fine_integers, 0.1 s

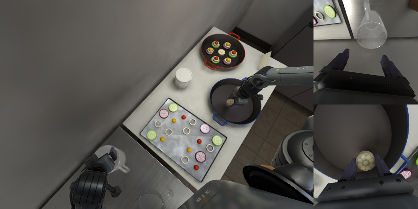R 211 -604 1081, 0 0 -100, -75 66 0, 52. L 335 144 1291, 42 0 -91, 0 100 0, 94. Base. Head -35 69. Camera 206 -32 1894, 30 -21 -93, -57 -82 0
21107,-60357,108071,-12994,28589,31,5231,33547,14390,129130,-15,27094,-4,9400,0,0,0,-6120,11964

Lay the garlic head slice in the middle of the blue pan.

21118,-64518,107671,-12744,28701,31,4955,33545,14385,129128,-17,27095,0,9400,4,5,-3,-6100,11964
